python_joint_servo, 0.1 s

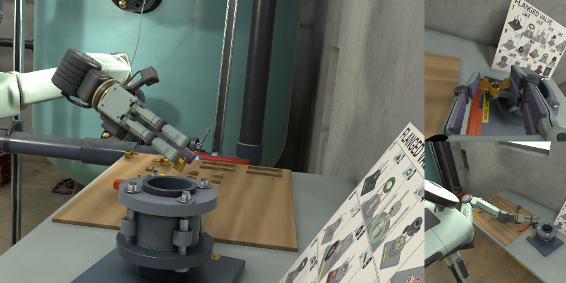R joints -55 98 74 144 -44 -70 76, 696 -177 169, 84 -37 -40, -20 -89 41, 52. Torso joints 581. Base. Camera 827 -1082 376, -9 98 -20, 99 10 8
arm.servo_j([-0.963, 1.703, 1.291, 2.509, -0.765, -1.222, 1.333])
arm.gripper.move(0.052)
torso.move(0.581)
base.move(0.000, 0.000, 0.000)

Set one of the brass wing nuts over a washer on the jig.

arm.servo_j([-0.784, 1.790, 1.418, 2.428, -0.494, -1.244, 1.396])
arm.gripper.move(0.042)
